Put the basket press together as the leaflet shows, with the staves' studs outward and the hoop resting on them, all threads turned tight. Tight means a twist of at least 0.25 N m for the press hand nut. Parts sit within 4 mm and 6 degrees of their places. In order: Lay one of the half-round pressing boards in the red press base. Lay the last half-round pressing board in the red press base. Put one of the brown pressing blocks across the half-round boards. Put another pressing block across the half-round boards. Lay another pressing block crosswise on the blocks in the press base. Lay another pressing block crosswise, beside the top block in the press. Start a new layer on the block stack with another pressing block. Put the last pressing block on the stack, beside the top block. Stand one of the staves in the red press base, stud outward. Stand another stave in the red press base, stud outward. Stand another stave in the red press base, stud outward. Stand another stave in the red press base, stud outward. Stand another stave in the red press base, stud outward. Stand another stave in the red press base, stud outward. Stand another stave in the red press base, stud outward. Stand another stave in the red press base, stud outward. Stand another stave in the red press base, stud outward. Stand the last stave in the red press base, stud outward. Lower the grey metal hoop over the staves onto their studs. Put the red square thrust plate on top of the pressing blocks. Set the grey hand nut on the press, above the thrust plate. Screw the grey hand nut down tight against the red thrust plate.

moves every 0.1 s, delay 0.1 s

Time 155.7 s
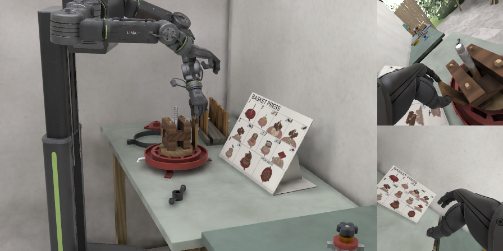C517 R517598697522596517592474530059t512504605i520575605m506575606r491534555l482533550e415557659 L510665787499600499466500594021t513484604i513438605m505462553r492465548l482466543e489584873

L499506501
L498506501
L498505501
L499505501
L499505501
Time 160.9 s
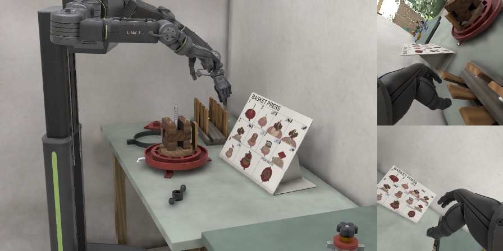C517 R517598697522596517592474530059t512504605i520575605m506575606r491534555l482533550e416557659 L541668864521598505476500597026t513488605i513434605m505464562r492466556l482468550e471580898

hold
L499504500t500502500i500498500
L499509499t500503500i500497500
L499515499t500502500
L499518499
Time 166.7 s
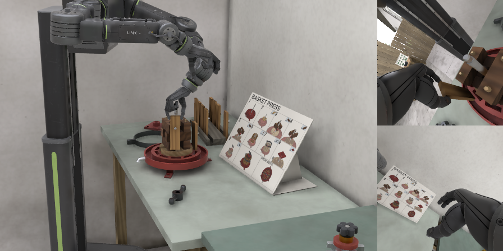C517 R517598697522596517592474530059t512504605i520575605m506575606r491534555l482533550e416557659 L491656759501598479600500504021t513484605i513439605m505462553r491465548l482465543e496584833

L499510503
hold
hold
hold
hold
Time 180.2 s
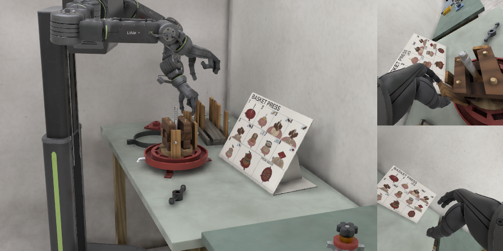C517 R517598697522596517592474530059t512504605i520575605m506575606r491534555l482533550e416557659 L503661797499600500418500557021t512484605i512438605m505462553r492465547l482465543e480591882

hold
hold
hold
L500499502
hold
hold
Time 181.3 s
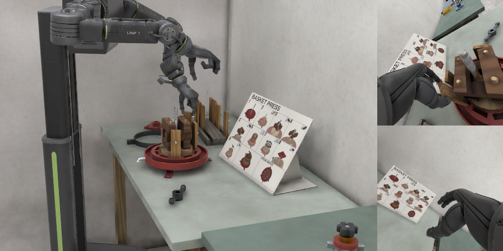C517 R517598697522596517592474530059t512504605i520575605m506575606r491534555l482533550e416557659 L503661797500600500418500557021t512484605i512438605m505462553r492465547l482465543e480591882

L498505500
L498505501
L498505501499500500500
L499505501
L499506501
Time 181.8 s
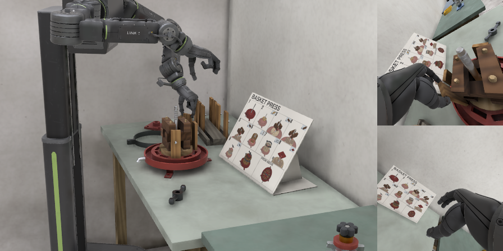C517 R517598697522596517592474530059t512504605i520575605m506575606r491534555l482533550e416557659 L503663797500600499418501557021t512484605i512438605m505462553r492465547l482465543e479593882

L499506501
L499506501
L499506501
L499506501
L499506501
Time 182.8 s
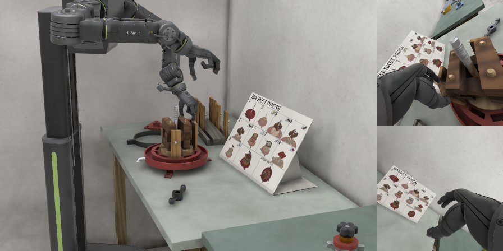C517 R517598697522596517592474530059t512504605i520575605m506575606r491534555l482533550e416557659 L503669797500600499418501557021t512484605i512438605m505462553r492465547l482465543e478595881

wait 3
Lt501490498i501509498r500499500
Lt500497500i500503500
Lt500501500i500499500r500501500
Lt500501500i500499500r500501500
Lt500502500i500498500
Lt500502500i500498500
Lt500504500i500497500
Lt500503500
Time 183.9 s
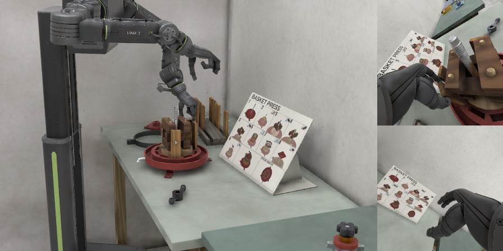C517 R517598697522596517592474530059t512504605i520575605m506575606r491534555l482533550e416557659 L503669797500600499418501557025t512486605i512435606m505462553r492465547l482465543e478596881

hold
hold
L499499501
L499494501
L499487501
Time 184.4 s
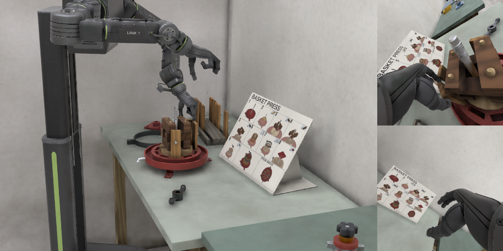C517 R517598697522596517592474530059t512504605i520575605m506575606r491534555l482533550e416557659 L502669797500600499418501557029t512489605i512433605m505462553r492465547l482465543e478596881

L500476502500501500500e506485505
L500465505500503500500m500501502r500500501l500500501e507477510
L503456514500506500500t500499500m500501505r500500503l500501503e505466520
L505452526500509500500t501499500m500502506r500501503l501502505
L508458542500512500500m500501506r500501505l500501503
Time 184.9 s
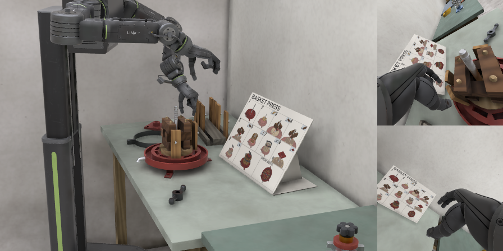C517 R517599697521596517592474530059t512504605i520575605m506575606r491534555l482533550e416557659 L503659798500600499419501559029t512489605i512433606m505463555r492465549l481466544e479589884

L511467555500515500500m500500505
L513479564501516500500i500501500r500500503l500500501
L515487568501517500500l501501502
L515496569501518501500r500500502l501501502e472458530
L516501569500518500500e476464522
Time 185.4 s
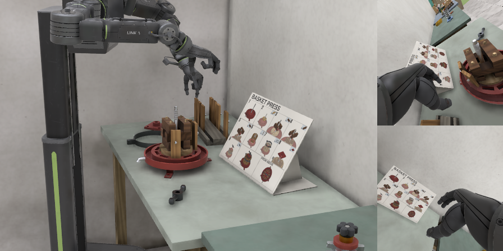C517 R517598697522596517592474530059t512504605i520575605m506575606r491534555l482533550e416557659 L507646820500600500433500574027t513488605i512434606m505464562r492466554l482467548e470571902

L516506567500517500500l500500501e478476517
L516509565500516499500e477493514
L515513565500516499500e481504510
L514516565500517499500
L514521564500517499500
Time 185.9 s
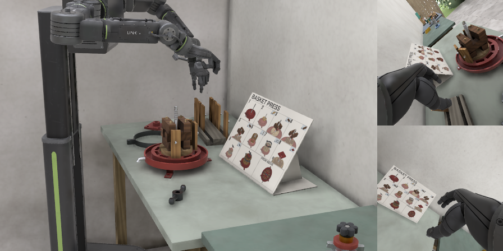C517 R517598697521596517592474530059t512504605i520575605m506575606r491534555l482533550e416557659 L514649847499600501453499588027t513488605i512434606m505463562r492466555l482468550e460562909

L513526561500516499500
L511530551500513499500
L509532539500511499500
L505529525500507499500
L502523513500505499500
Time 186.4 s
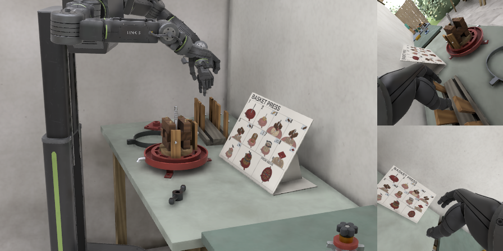C517 R517598697522596517592474530059t512504605i520575605m506575606r491534555l482533550e416557659 L519660871500600500472500596027t513488605i512434606m505463562r492466555l482468550e459569909

L500517505
L499512502501501500500
L499508501
hold
hold
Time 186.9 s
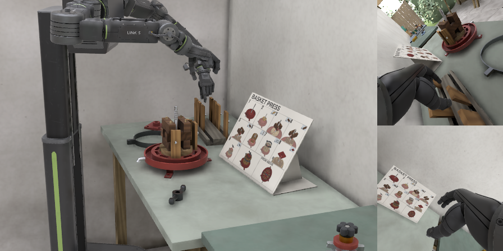C517 R517598697522596517592474530059t512504605i520575605m506575606r491534555l482533550e416557659 L520667874500600500476500597027t513488605i512434606m505463562r492466555l482468550e462574906

hold
hold
hold
L499499499
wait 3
L499502499t500502500i501497500
L498506499
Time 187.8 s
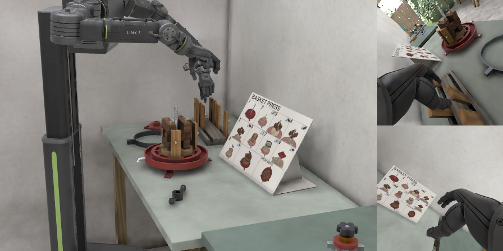C517 R517598697522596517592474530059t512504605i520575605m506575606r491534555l482533550e416557659 L520668874500600501476499597027t513488605i512434606m505463562r492466555l482468550e462575906

L498510498499500500500i500498500
L498513498
L499515498
L499515500
L499513500
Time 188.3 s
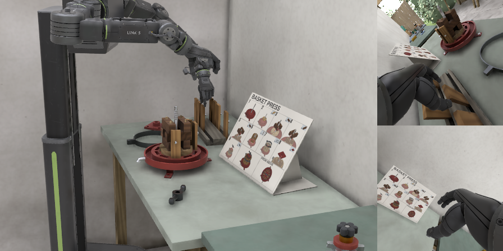C517 R517598697522596517592474530059t512504605i520575605m506575606r491534555l482533550e416557659 L519672874500600500476500597030t513490605i512431606m505463562r492466555l482468550e463577904

L499509500
L499505500
hold
hold
hold
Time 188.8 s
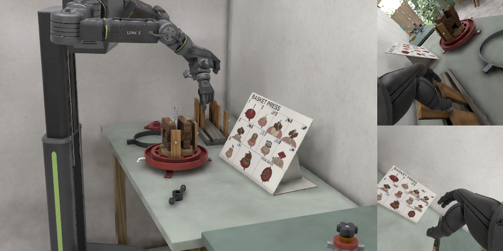C517 R517598697522596517592474530059t512504605i520575605m506575606r491534555l482533550e416557659 L519676874500600500476500597030t513490605i512431606m505463562r492466555l482468550e464580903

Lt500497500i500503500
Lt500495500i500505500
Lt500495500i500505500
Lt500495500i500505500
Lt500495500i500506500
Lt500499500i500502500
Lt500495499i501506499r500500499
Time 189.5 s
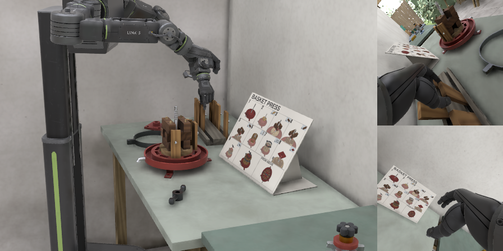C517 R517598697522596517592474530059t512504605i520575605m506575606r491534555l482533550e416557659 L519676874500600500476500597022t513485605i512437606m505463562r492466555l482468550e464580903

Lt501490498i502510498m500500498r500500498l500499498
L499499500t501487497i502512497m500500497r500500497l501500498
L499495500l501500498
L499489500t501487497i501513497m500500497r500500498l501500498
L499479500t501487498r500500498
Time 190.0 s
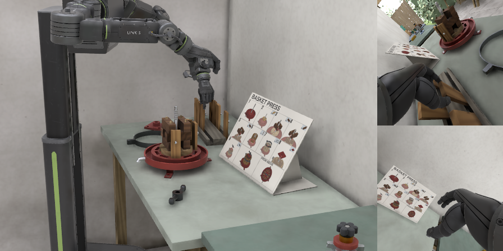C517 R517598697521596517592474530059t512504605i520575605m506575606r491534555l482533550e416557659 L519675873500600500476500597021t513484604i513438605m505463559r492466553l483467547e464580903

L499470500m500500497r500500498l500500498
L499458500500495500500
L498449499500490500500m500500497r500500498l500500498
L497445495499484500500
L496446491499481500500
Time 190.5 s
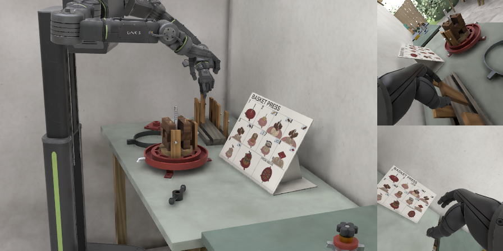C517 R517598697521596517592474530059t512504605i520575605m506575606r491534555l482533550e416557659 L519663873500600500472500596021t513484605i513439605m505463555r492466550l482467545e459572908

L494452485499479500500m500499498r499499498l500499499
L492458480499478500500
L490469474499479500500
L489480470499481500500
L489494469499482501500
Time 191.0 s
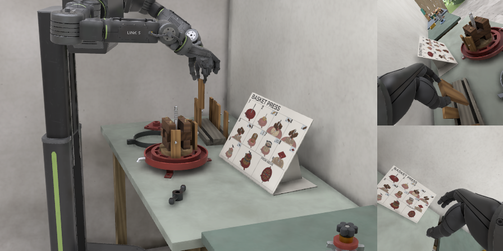C517 R517598697522596517592474530059t512504605i520575605m506575606r491534555l482533550e416557659 L517643866500600500444500583021t513484605i513439605m505462553r491466548l482466543e448563914

L490504469499484500500
L491514474499485500500
L492520478499487500500
L494524485499488500500
L496525490499490500500
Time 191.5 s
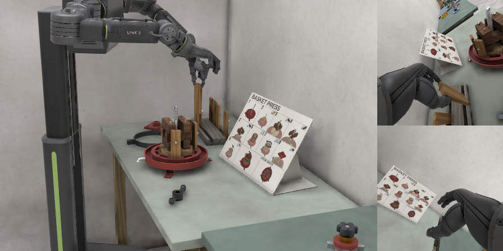C517 R517598697521596517592474530059t512504605i520575605m506575606r491534555l482533550e416557659 L514647855500600500427500568021t513484605i513439605m505462553r491466548l482466543e449563914

L497521495500492500500
L498516498500495500500
L498509500
hold
hold
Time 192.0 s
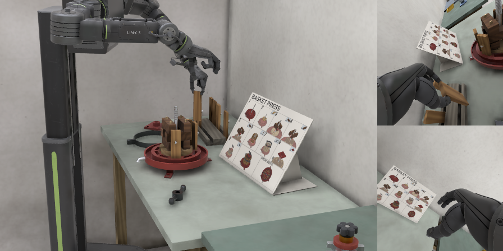C517 R517598697522596517592474530059t512504605i520575605m506575606r491534555l482533550e416557659 L513654853500600499421500562021t513484605i513439605m505462553r491466548l482466543e452567912

hold
B500499500
B497492500
B492479500
B487464500
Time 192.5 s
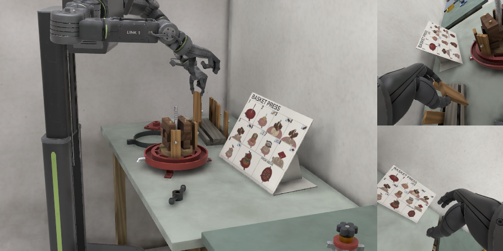C517 R517598696521596516592475530059t512504605i520575605m506575606r491534555l482533550e415557658 L512655852500600499421500562021t513484605i513439605m505462553r491466548l482466543e452568911

B484453500
R495501491 B482448500
B482448500
B484454500
B487465500
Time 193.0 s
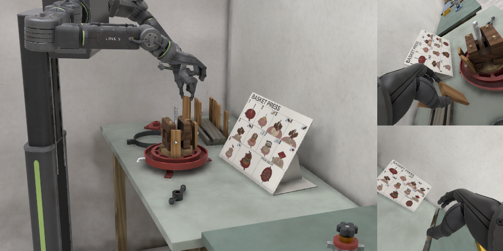C517 R504599670522596517592474530059t512504605i520575605m506575606r491534555l482533550e405557636 L500654826500600500421500562021t513484605i513439605m505462553r491466548l482466543e442568889

B492480500
hold
L501501505
hold
hold
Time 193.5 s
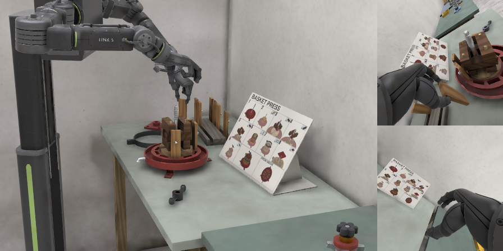C517 R502598665522596517592474530059t512504605i520575605m506575606r491534555l482533550e401557627 L498655821500600499421500561021t513484605i513439605m505462553r491466548l482466543e437568879

hold
hold
Lt502487498r500499499l500499500
hold
hold
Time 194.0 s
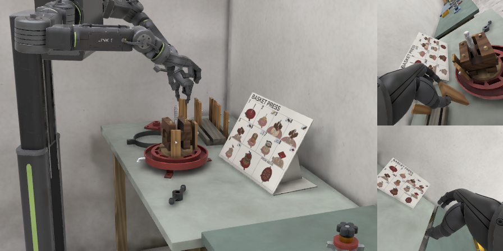C517 R501598664522596517592474530059t512504605i520575605m506575606r491534555l482533550e400557627 L497654820500600500421500562021t513484605i513439605m505462553r491465547l482466543e437568879

hold
hold
hold
L497499497500498500500
L497499494500496500500
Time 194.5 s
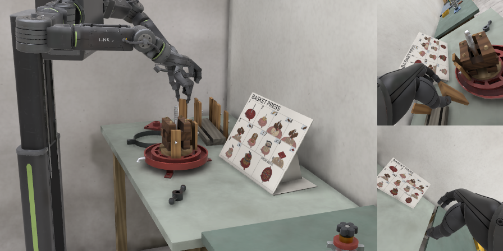C517 R502598664522596517592474530059t512504605i520575605m506575606r491534555l482533550e400557627 L498654821500600499421500561021t514484605i513439605m505462553r491465547l482465543e437568879

L495500490500493500500
L495500486500489500500
L493500482500485500500
L492500480500481500500
L492500479500478499500
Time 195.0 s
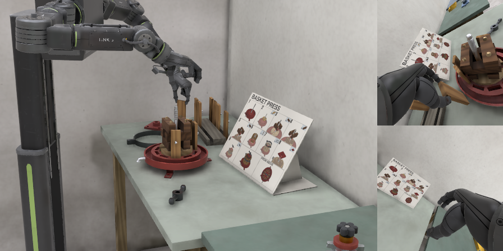C517 R502598664521596517592474530059t512504605i520575605m506575606r491534555l482533550e400557627 L496655816499600500413500550021t514484605i513439605m505462553r491465547l482465543e438570879

L492500479500477499500
L492501479500476499500
L492502479500477500500
L492504478500477500500
L492506479500478500500
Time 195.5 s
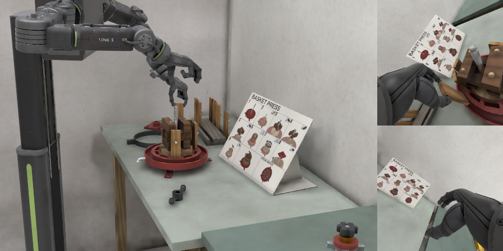C517 R502598664522596517592474530059t512504605i520575605m506575606r491534555l482533550e400557627 L493655807500600500402500520021t514484605i513439605m505462553r491465547l482465543e442578875

L493508484500483499500
L495508489500488499500
L497508495500493500500e508509491
L498507498500496500500t500487497r500499500
L498508500
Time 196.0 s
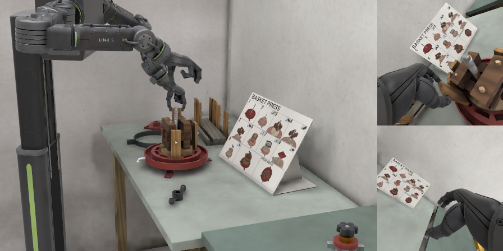C517 R502598664522596517592474530059t512504605i520575605m506575606r491534555l482533550e400557627 L491658801500600500400500499021t514484605i513439605m505462553r491465547l482465543e446586869

L499508500
hold
hold
L499500501
hold
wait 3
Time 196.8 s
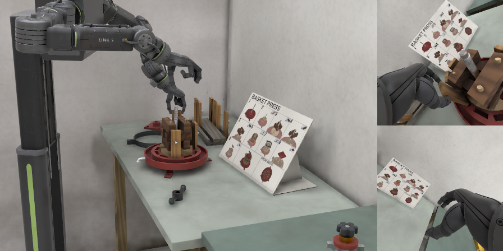C517 R502598664522596517592474530059t512504605i520575605m506575606r491534555l482533550e400557627 L491661801500600500400500498021t513484604i513438605m505462553r491464547l482465543e447588868

L499500501
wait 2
L499500501
L499502501501500500500
L498504500
L498505500
L498505500
L498505500
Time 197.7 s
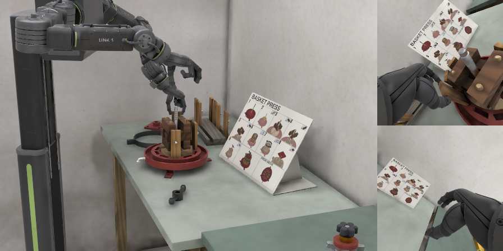C517 R502598664522596517592474530059t512504605i520575605m506575606r491534555l482533550e400557627 L491662801500600501400500498021t513484604i513438605m505462553r491464547l482465543e447588868

L498505500
L499506500
L499506501
L499506501
L499506501
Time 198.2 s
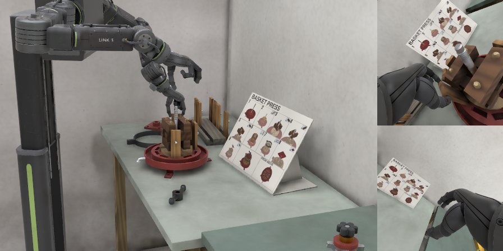C517 R502598664522596517592474530059t512504605i520575605m506575606r491534555l482533550e400557627 L491665801500600501400500498021t513484604i513438605m505462553r491464547l482465543e447590867

L499506501
L499506501
L499506501
L499506500
L499505500
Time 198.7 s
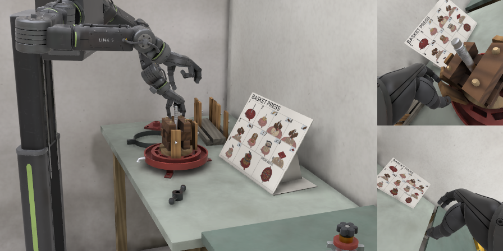C517 R502598664522596517592474530059t512504605i520575605m506575606r491534555l482533550e400557627 L491667801500600501400500498021t513484604i513438605m505462553r491464547l482465543e447591866

L499504500
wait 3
Lt500493499i500506499
Lt500501500i500501500
Li500499500
Lt500501500i500498500
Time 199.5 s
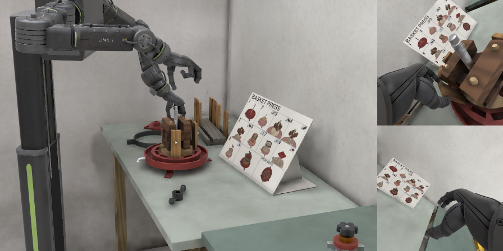C517 R502598664522596517592474530059t512504605i520575605m506575606r491534555l482533550e400557627 L491669801500600501400500498023t513486604i513438605m505462553r491464547l482465543e447592866

Lt500502500i500498500
Li500498500
Lt500502500
hold
L499497501
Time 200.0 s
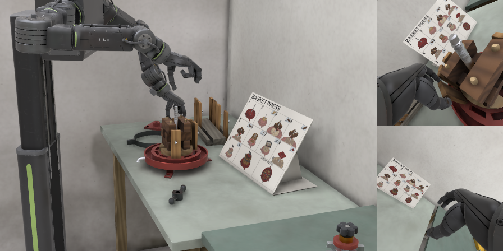C517 R502598664522596517592474530059t512504605i520575605m506575606r491534555l482533550e400557627 L491669801500600501400500498027t513488604i513435605m505462553r491464547l482465543e447592866

L499492501
L500484501
L500477502500498499500m500500502r500501501l500500501
L501472509500495499500i500499500m500501505r500501504l500501503
L503470520500490500500m500502506r500501503
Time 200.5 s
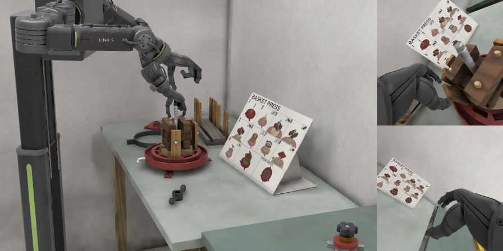C517 R502598664522596517592474530059t512504605i520575605m506575606r491534555l482533550e400557627 L491664801501600501400501497027t513488604i513435605m505463554r492465548l482465544e447590867

L506470533500485500500m500501506r500502503l501502503e492475517
L509472545500481500500m500500505r500501504l501501503
L510476553500478500500l501501502
L510481555500477500500
L510485554500476500500r500500502l500500501
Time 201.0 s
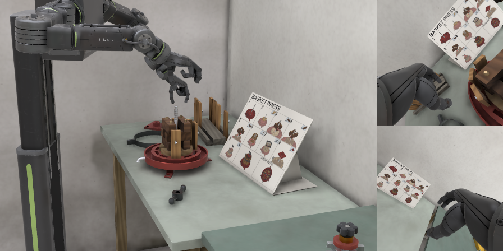C517 R502598664522596517592474530059t512504605i520575605m506575606r491534555l482533550e400557627 L494653817501600501403501474027t513488604i513434605m505464562r492466554l482467548e442581874

L510488552500476500500l500500501
L510489550500475500500l500500501
L510491549501475500500l500500501
L510492548501476500500
L509494547501476500500
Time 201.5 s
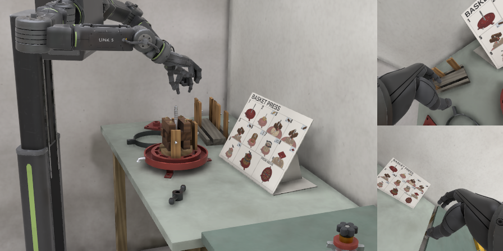C517 R502598664522596517592474530059t512504605i520575605m506575606r491534555l482533550e400557627 L498648838500600501418500442027t513488604i513434605m505464562r492466556l482468550e436573879

L509495547500476500500
L509495546500476499500
L509496546500476499500
L509497546500476499500
L509499547501476500500
